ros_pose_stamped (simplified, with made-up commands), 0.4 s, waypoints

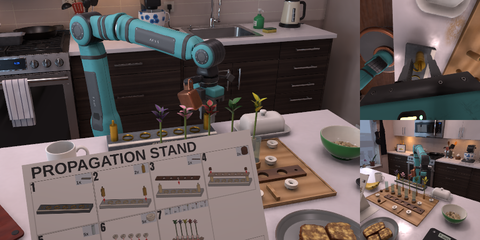R 382 341 67, 0 0 -100, 87 48 0, 36. Camera 1488 79 582, -90 14 -42, 15 99 -1
pose: {position: {x: 0.3819, y: 0.3406, z: 0.0668}, orientation: {x: -0.507, y: -0.862, z: 0.000, w: 0.002}}
gripper: {position: 0.0362}

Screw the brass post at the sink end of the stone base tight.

pose: {position: {x: 0.3819, y: 0.3407, z: 0.0674}, orientation: {x: -0.006, y: -1.000, z: 0.000, w: 0.000}}
